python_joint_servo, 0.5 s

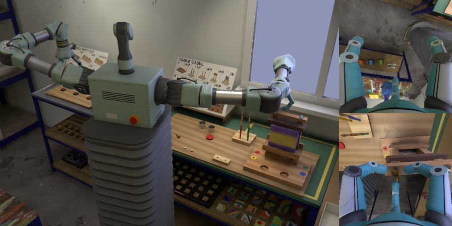R joints 68 88 -59 86 -135 124 -88, 355 -623 318, 0 0 -100, -74 -67 0, 40, tips 0 -28 132, 24 14 132, -25 14 133. L joints 37 113 -18 125 -102 118 -76, 243 459 441, 0 0 -100, 48 -88 0, 142, tips 0 82 147, 71 -41 147, -71 -41 147. Torso joints 463. Base. Camera -1136 -600 1131, 81 29 -50, 32 -95 -3
right.servo_j([1.192, 1.538, -1.022, 1.500, -2.349, 2.165, -1.539])
right.gripper.move(0.040)
right.move_thumb(0.000, -0.028, 0.132)
right.move_index(0.024, 0.014, 0.132)
right.move_middle(-0.025, 0.014, 0.133)
left.servo_j([0.643, 1.979, -0.306, 2.185, -1.779, 2.057, -1.319])
left.gripper.move(0.142)
left.move_thumb(0.000, 0.082, 0.147)
left.move_index(0.071, -0.041, 0.147)
left.move_middle(-0.071, -0.041, 0.147)
torso.move(0.463)
base.move(0.000, 0.000, 0.000)

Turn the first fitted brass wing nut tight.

right.servo_j([1.193, 1.536, -1.025, 1.496, -2.353, 2.166, -2.453])
right.gripper.move(0.024)
right.move_thumb(0.000, -0.021, 0.132)
right.move_index(0.017, 0.009, 0.132)
right.move_middle(-0.017, 0.010, 0.132)
